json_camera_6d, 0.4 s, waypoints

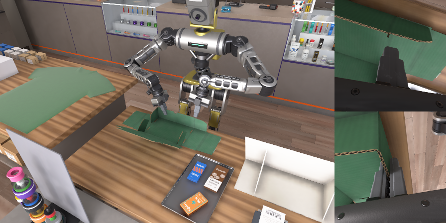R -8 5 1427, 34 84 41, 49 -54 68, 3. L 155 16 1297, -16 85 50, 88 36 -32, 0. Base. Camera 892, -4 -81 -58
{"right": {"position": [-0.008, 0.005, 1.427], "rotation": [-0.800, 0.031, 0.600, 0.492, -0.538, 0.684], "gripper": 0.003}, "left": {"position": [0.155, 0.016, 1.297], "rotation": [0.452, -0.388, 0.804, 0.877, 0.359, -0.320], "gripper": 0.000}, "base": [0.000, 0.000, 0.000]}

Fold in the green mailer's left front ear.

{"right": {"position": [-0.008, 0.005, 1.427], "rotation": [-0.800, 0.033, 0.599, 0.489, -0.542, 0.683], "gripper": 0.000}, "left": {"position": [0.212, 0.039, 1.333], "rotation": [0.490, -0.521, 0.699, 0.853, 0.454, -0.259], "gripper": 0.000}, "base": [0.000, 0.000, 0.000]}
